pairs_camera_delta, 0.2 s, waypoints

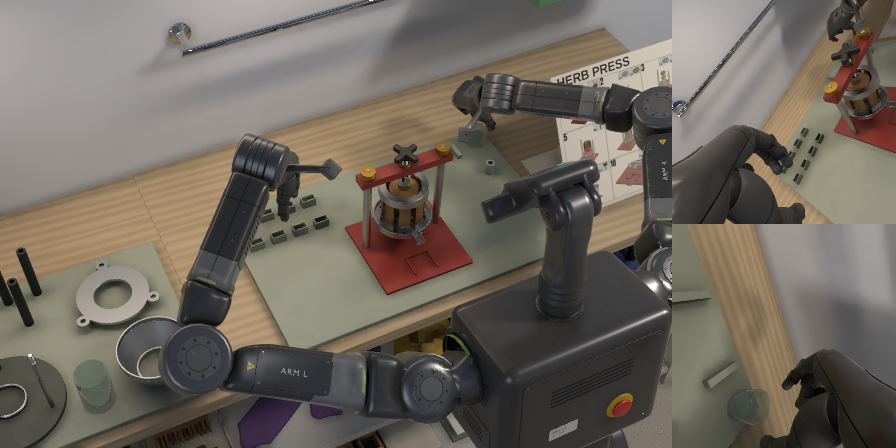R 305 -228 2020, 36 34 87, -69 -54 49, 37, tips 15 11 125, 15 82 125, 6 44 74, -10 40 66, -22 39 59. L -83 -37 1586, 1 67 74, -9 74 -67, 40, tips 15 -19 124, 24 -74 125, 6 -75 125, -10 -40 66, -22 -39 59. Base. Camera 1434, -1 -67 -74

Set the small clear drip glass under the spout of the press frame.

R: position x=+1 y=+8 z=+12 rotation rx=+0.7 ry=-0.8 rz=-1.4 grip=-1 thumb thumb_x=+0 thumb_y=+0 thumb_z=+0 index index_x=+0 index_y=+0 index_z=+0 middle middle_x=+0 middle_y=+0 middle_z=+0 ring ring_x=+0 ring_y=+0 ring_z=+0 little little_x=+0 little_y=-1 little_z=+0 | L: position x=+0 y=+0 z=+0 thumb thumb_x=+1 thumb_y=-1 thumb_z=+0 index index_x=+0 index_y=+0 index_z=+0 middle middle_x=+0 middle_y=-1 middle_z=+0 ring ring_x=+0 ring_y=+0 ring_z=+0 little little_x=+0 little_y=+0 little_z=+0 | base forward=+0 left=+0 turn_left=+0.0
